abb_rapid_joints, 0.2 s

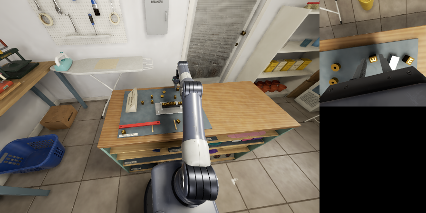R joints 9 74 19 0 78 -18, 765 -105 46, 16 -2 -99, 15 -99 5, 39. Torso joints 512. Base. Head -6 49. Camera 20 144 655, 66 -7 -75, -11 -99 0
MoveAbsJ [8.5,74.3,18.7,0.0,77.9,-17.5], vmax, fine, tool0;
g_MoveTo 39.0;
Set_torso [511.8];
Set_base [0.0,0.0,0.0];
Set_head [-6.3,48.6];

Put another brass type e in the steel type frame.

MoveAbsJ [8.6,75.4,18.2,0.0,77.2,-17.6], vmax, fine, tool0;
